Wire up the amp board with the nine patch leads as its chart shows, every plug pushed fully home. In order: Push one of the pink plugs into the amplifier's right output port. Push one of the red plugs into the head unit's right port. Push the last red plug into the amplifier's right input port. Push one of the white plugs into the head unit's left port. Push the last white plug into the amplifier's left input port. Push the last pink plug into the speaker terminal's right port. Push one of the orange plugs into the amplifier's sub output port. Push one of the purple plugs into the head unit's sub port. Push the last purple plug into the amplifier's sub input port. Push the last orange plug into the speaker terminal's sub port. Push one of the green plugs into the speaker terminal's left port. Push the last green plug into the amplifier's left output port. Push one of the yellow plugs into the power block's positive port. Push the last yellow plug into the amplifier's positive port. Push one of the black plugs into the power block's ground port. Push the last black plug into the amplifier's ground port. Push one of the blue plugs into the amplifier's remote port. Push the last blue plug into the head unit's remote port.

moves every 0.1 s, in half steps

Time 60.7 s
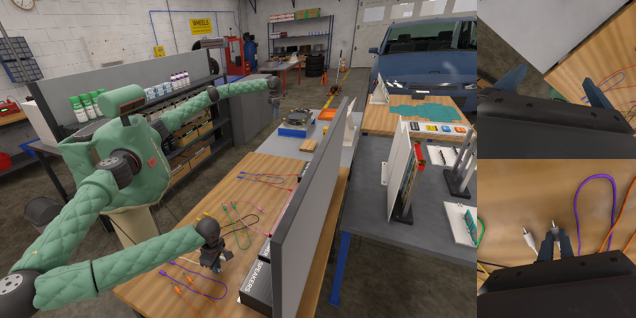C530 R455704390499600500459500409013e346628330 L549637632499600500509500400110e438601689

hold
hold
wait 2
R498476502
R498450502
R495416503
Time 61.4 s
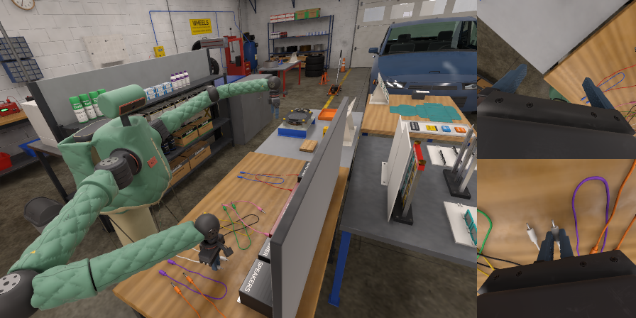C530 R455697390500600500459500409013e345628330 L549637632499600500509500400110e438601689

R491388507
R480364513
R473354520
R468350523500502500500
R466350525
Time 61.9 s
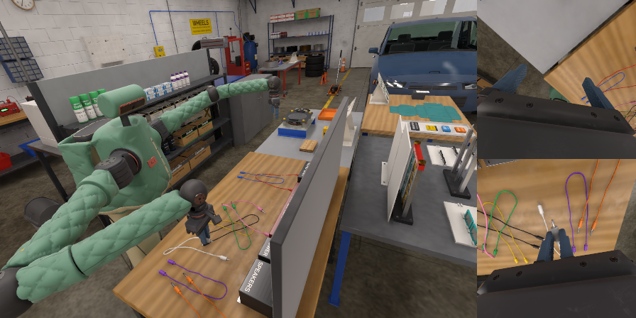C530 R450662395501600500458500409013e342625330 L549637632500600500509500400110e438601689

R464352525e522476503
R462350524e530472503
R464350525500502502500e538468504
R464358525e544468503
R473388520
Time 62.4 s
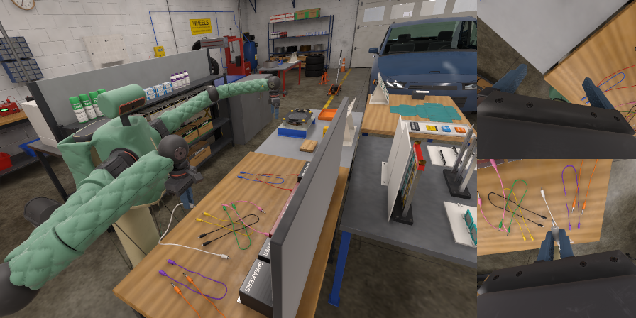C530 R441624400501600500458500409013e347619330 L549637632499600500509500400110e438601689

R484434512
R491466507
R491468505
R491468505
R491468507
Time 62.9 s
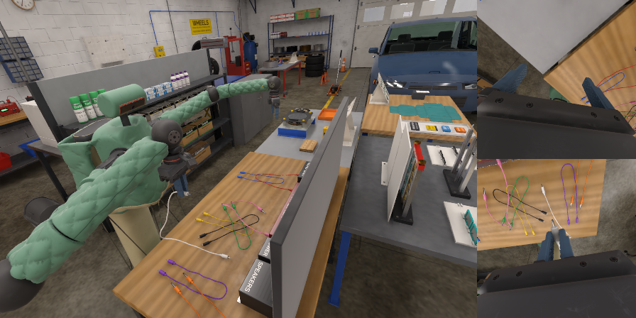C530 R439615402500600500458500409013e350615330 L549637632499600500509500400110e438601689

R491468507
R491466507e512474504
R491466507e508470503
R489462506e503462505
R489462506e501462504
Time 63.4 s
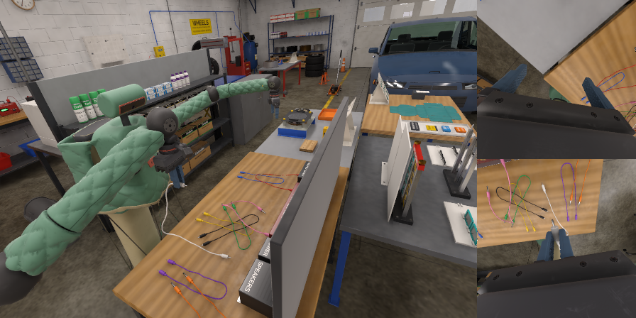C530 R437607403500600500458500409013e351610331 L549637632500600500509500400110e438601689

R489464506e501460506
R489460506e503460507
R489460506500502500500e503462507
R489462506e501462506
R489462508e503460509
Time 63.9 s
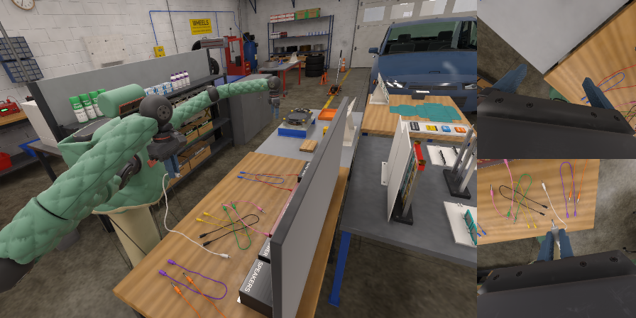C530 R435598405500600500457500410013e349602332 L549637632499600500509500400110e438601689

R489462508e501460508
R489460508e498456510
R486446510e496444514
R482430513e491428519
R481422515e490422523
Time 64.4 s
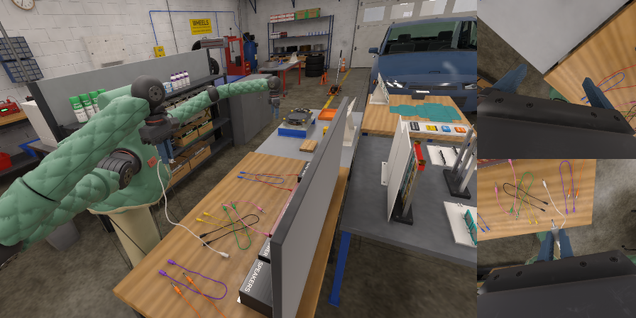C530 R432584407500600500457500410013e347590335 L549637632499600500509500400110e438601689

R482416524e494416527
R489402547e510400538
R500394577500502500500e533384550
R521414613e549372562
R540448634e560372572
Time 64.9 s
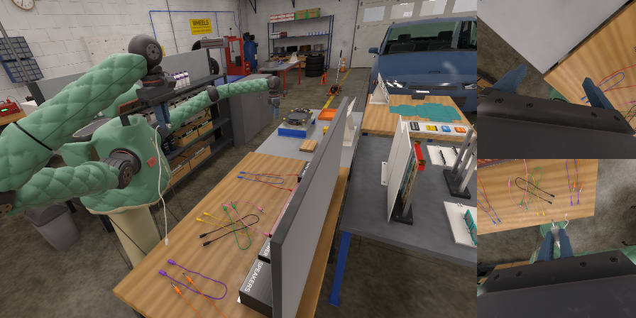C530 R433562426500600500456500410013e349564345 L549637632500600500509500400110e438601689

R553480640e567384579
R559498641e574396582
R561508639502502500500e582406588
R562508637e587412592
R560508635e588422597
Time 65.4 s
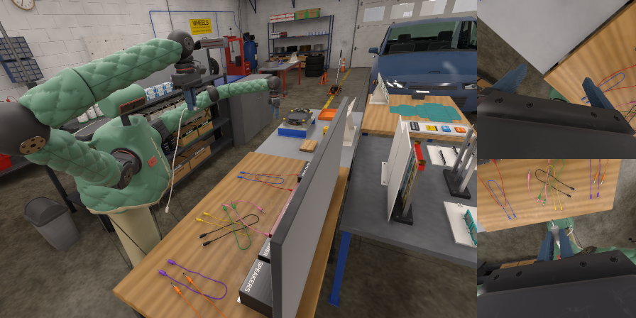C530 R450562463499600499455499411013e367536367 L549637632499600500509500400110e438601689

R562508637e591430603
R562510637502502498500e595438608
R562508635e594448612
R560508633e593458616
R565516630e597468620
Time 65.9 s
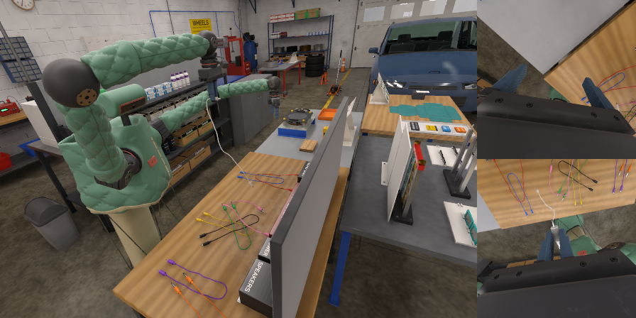C530 R467564499499600500454499411013e388519395 L549637633499600500509500400110e437601689

R574532621e601482617
R585548606500502498500e604498609
R594566587e608514600
R602582575e609528590
R600590558e605540579
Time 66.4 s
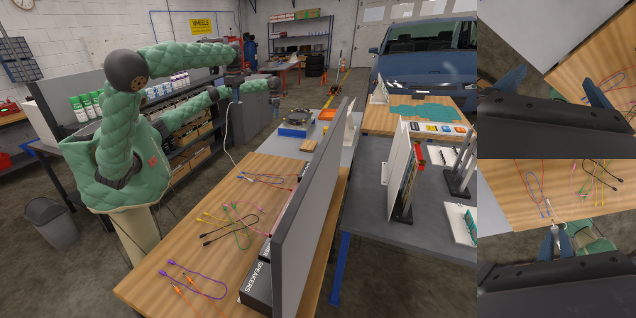C530 R489578523499600499453499412013e411518422 L550637632499600500509500400110e438601689

R602598548502502498500e606548575
R599602542e602556573
R597606539e600562570
R595614539e600570572
R589614538e594574569
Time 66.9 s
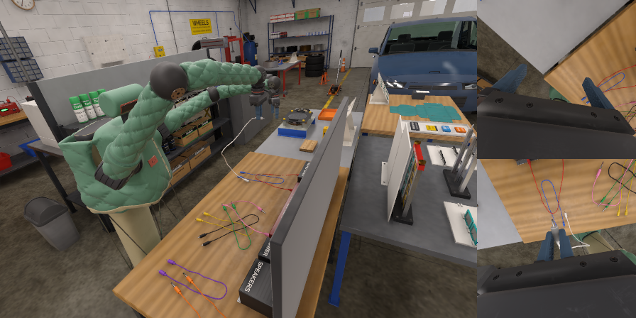C530 R518608537499600500453499412013e434530439 L549637632500600500509500400110e437601689

R584618535500502498500e591582569
R580622531e587588568
R572626529e581592563
R569632527e579600563
R567634525e575606564
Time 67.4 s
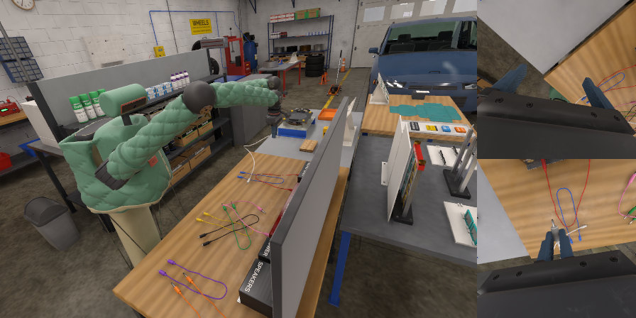C530 R538641546499600500452499412013e453549454 L549637632500600500509500400110e437601689

R566634520500502498500e569610561
R567634514e568618559
R570634505e564626557
R575632487e557630547
R575628473e553640535
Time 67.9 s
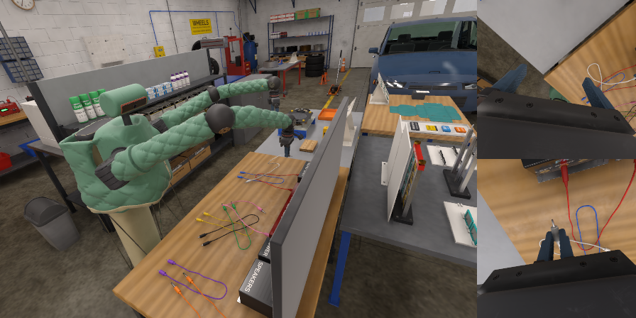C530 R557676549499600500451499413013e468575465 L549637632499600500509500400110e437601689

R571616462e547646513
R561604459
R544578464
R526550476e520588517
R512524486
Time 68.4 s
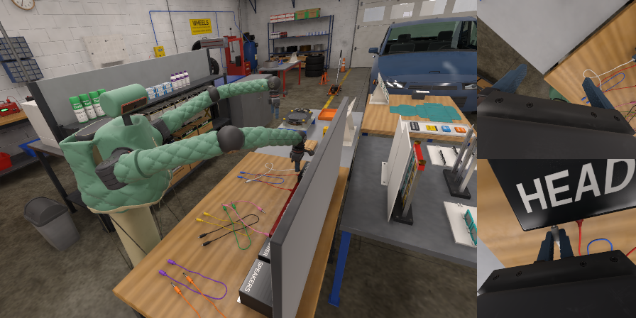C530 R570697542499600500451500413013e475598466 L549637632500600500509500400110e437601689

hold
hold
hold
hold
hold
R497496495
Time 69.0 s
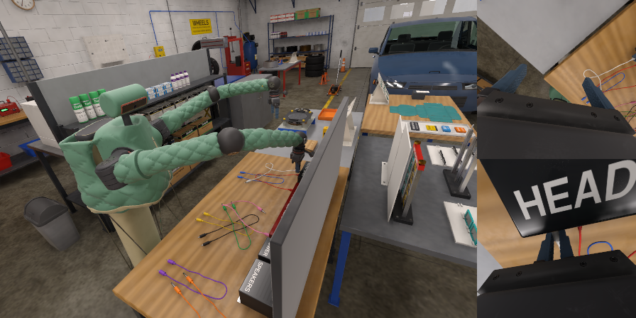C530 R570697541500600500451500413013e475600465 L549637632499600500509500400110e437601689

R497496493
R497496493
hold
hold
hold
R501496496
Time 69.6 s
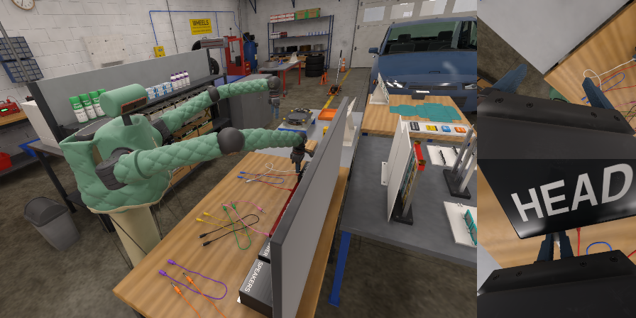C530 R570697541500600500451500413013e475600464 L549637632499600500509500400110e437601689

R505494495
R507494495
R507496495
R505496493
R505496493
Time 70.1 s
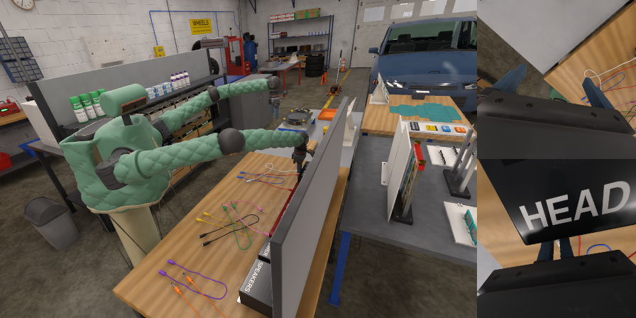C530 R572697540499600500451500413013e476601465 L549637632499600500509500400110e437601689

R505496493
R507496491
R509496491
R509496491
R509496491
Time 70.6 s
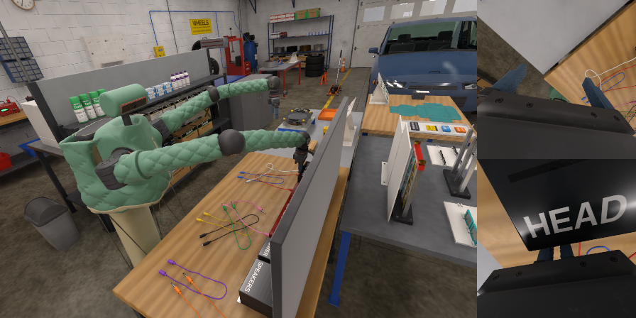C530 R574697539499600500451499413013e476603466 L549637632500600500509500400110e437601689

R514498490
R512498490
R509498491
hold
hold
R501498496
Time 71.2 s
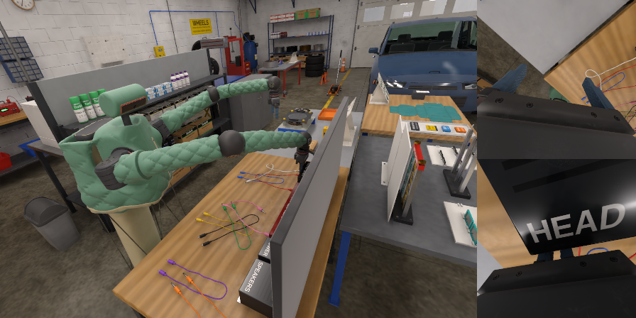C530 R575697538499600500451499413013e476604466 L549637632500600500509500400110e437601689

R498498498500500498514
R498498498500500498500
hold
hold
R494492499
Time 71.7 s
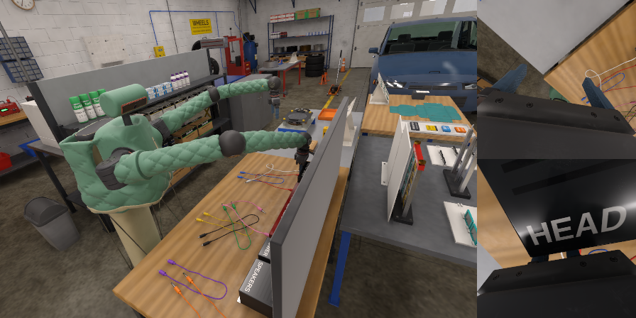C530 R575698538499600500451500413027e476603466 L550637632499600500509500400110e437601689

R492476499
R490458500500502498500
R478432501500512500500
R460418500500524500510e490454498
R430432495500550500500e482432483
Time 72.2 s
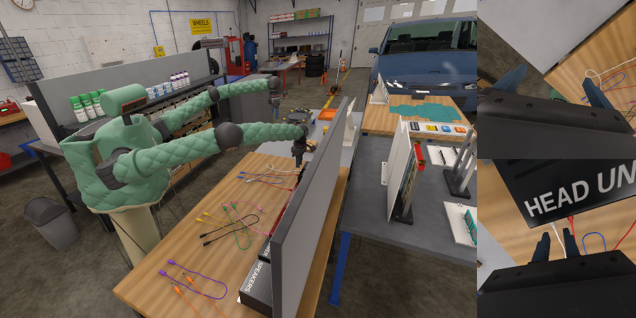C530 R569684539500600500440500420027e474593462 L549637632499600500509500400110e437601689

R400458493500574500500e478424474
R386482490500586500500e475430478
R382492490500592502500e472430487
R380500489500596502500e470430499
R382504490500594502500e468432511
